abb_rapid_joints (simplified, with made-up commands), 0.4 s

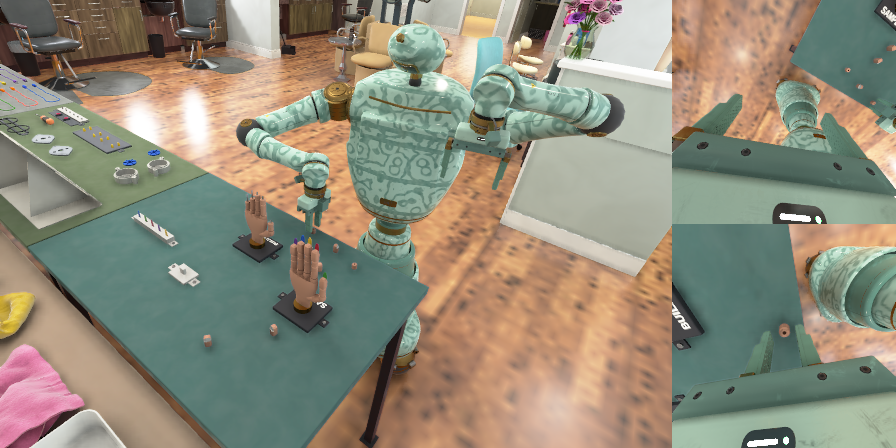R joints 70 52 -84 131 102 -108 37, 344 -194 32, 0 0 -100, -97 26 0, 32. L joints 139 50 -102 112 164 -122 104, 391 223 343, 0 1 -100, 0 -100 -1, 110. Torso joints 333. Base. Camera 1255 195 749, -77 -26 -58, -37 93 7
T_ROB_R: MoveAbsJ [69.9,52.0,-83.8,130.5,101.9,-108.0,37.3], v10, fine, tool0;
T_ROB_R: g_MoveTo 31.9;
T_ROB_L: MoveAbsJ [138.5,49.5,-102.5,112.5,163.8,-121.9,104.3], v10, fine, tool0;
T_ROB_L: g_MoveTo 110.0;
Set_torso [332.7];
Set_base [0.0,0.0,0.0];

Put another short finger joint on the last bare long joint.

T_ROB_R: MoveAbsJ [67.4,51.7,-84.1,129.3,98.4,-106.3,35.8], v50, fine, tool0;
